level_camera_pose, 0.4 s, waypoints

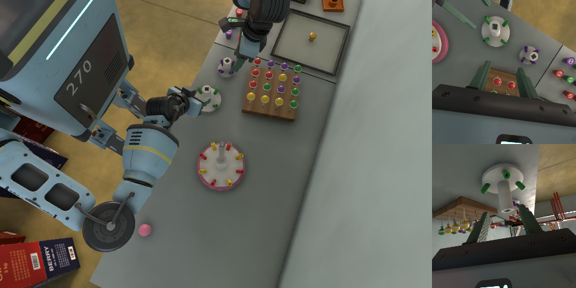R -63 701 408, 40 70 60, -84 2 55, 56. L 60 600 476, -28 96 4, 15 0 99, 50. Base. Camera 1609, -1 95 32, 100 1 0
R484675352540570560416502555056 L515650369472596504515500599050 B500500500

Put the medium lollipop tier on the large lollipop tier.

R491687364540569561416501554056
